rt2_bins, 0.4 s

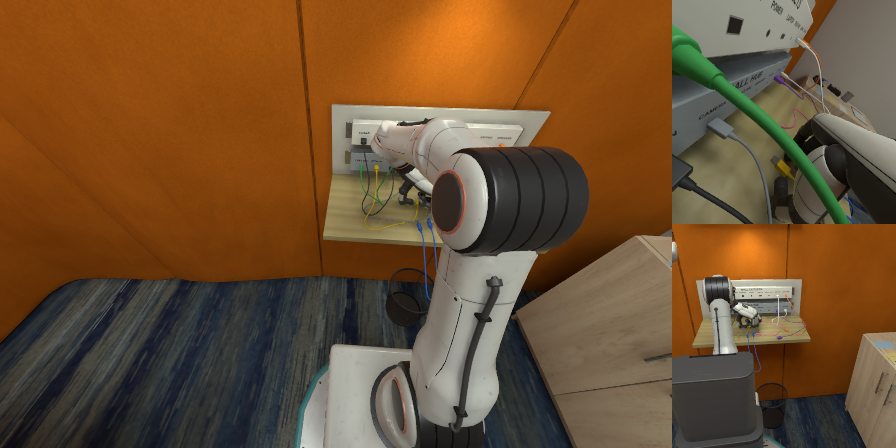R 612 -86 878, 4 -3 -100, -1 -100 3, 17, tips 25 40 154, 24 94 156, 9 62 104, -14 58 90, -30 55 83. Base. Camera 20 162 1418, 67 4 -74, 7 -100 0

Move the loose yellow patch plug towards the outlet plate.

0 115 128 140 128 128 141 248 128 134 126 129 123 126 128 128 127 128 127 128 128 128 127 128 128 128
